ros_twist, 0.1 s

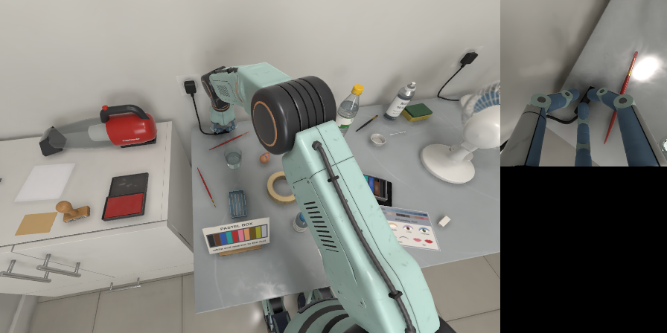R 662 193 27, 28 0 -96, -96 -1 -28, 16, tips 0 -17 146, 13 8 146, -14 7 146. Base. Head -10 56. Camera 53 198 635, 55 -10 -83, -17 -98 0

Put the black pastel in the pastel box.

twist: {linear: {x: -0.004, y: -0.040, z: -0.010}, angular: {x: 0.00, y: 0.00, z: 0.00}}
gripper: {position: 0.018}
thumb: {thumb_x: 0.000, thumb_y: 0.000, thumb_z: 0.000}
index: {index_x: 0.000, index_y: 0.000, index_z: 0.000}
middle: {middle_x: 0.000, middle_y: 0.000, middle_z: 0.000}
cmd_vel: {linear: {x: 0.000, y: 0.000}, angular: {z: 0.00}}
head: {pan: 0.00, tilt: 0.00}
